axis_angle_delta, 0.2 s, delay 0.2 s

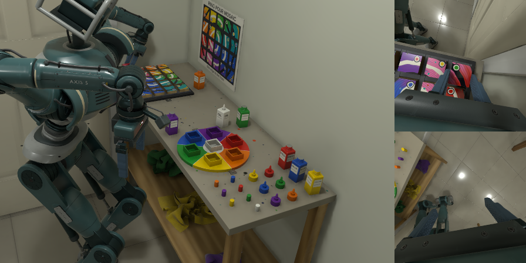R 361 -411 300, 0 0 -100, 0 -100 0, 110. L -39 640 63, -33 -26 -91, -62 78 1, 47. Base. Camera 661 -1218 923, -15 84 -53, 97 22 7

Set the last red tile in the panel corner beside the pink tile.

right position: 0.0 0.0 0.0
left position: -0.1 -0.1 -2.3; rotation: -0.12 0.65 0.75 0.5; gripper: 3.9
base: 0.0 0.0 0.0
